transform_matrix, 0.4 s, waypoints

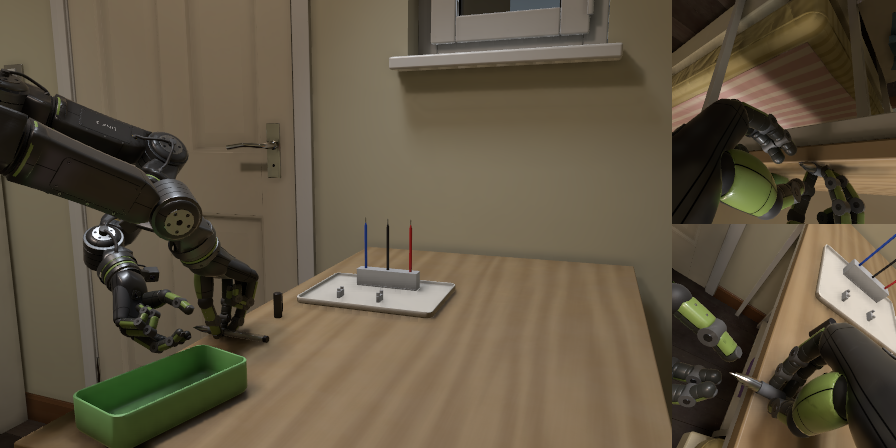R 526 113 14, -1 0 -100, 25 97 0, 6, tips 13 34 124, 22 54 125, 4 54 124, -11 43 56, -22 42 51. L 456 118 14, 98 -17 2, 6 47 88, 23, tips 15 -28 124, 24 -66 125, 6 -66 125, -10 -40 66, -22 -39 59. Base. Camera 929 -666 317, -27 95 -17, 96 27 -2
right matrix: -0.969 0.245 -0.008 0.526 0.245 0.969 0.001 0.113 0.008 -0.001 -1.000 0.014; gripper: 0.006; thumb: 0.013 0.034 0.124; index: 0.022 0.054 0.125; middle: 0.004 0.054 0.124; ring: -0.011 0.043 0.056; little: -0.022 0.042 0.051
left matrix: 0.164 0.063 0.984 0.456 0.867 0.467 -0.174 0.118 -0.470 0.882 0.022 0.014; gripper: 0.023; thumb: 0.015 -0.028 0.124; index: 0.024 -0.066 0.125; middle: 0.006 -0.066 0.125; ring: -0.010 -0.040 0.066; little: -0.022 -0.039 0.059
base: 0.000 0.000 0.000

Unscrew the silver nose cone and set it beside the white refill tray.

right matrix: -0.971 0.241 -0.015 0.524 0.241 0.971 -0.002 0.111 0.014 -0.005 -1.000 0.004; gripper: 0.000; thumb: 0.019 0.066 0.110; index: 0.021 0.039 0.119; middle: 0.005 0.043 0.118
left matrix: 0.163 -0.057 0.985 0.458 0.944 -0.280 -0.173 0.117 0.286 0.958 0.008 0.012; little: -0.021 -0.039 0.060
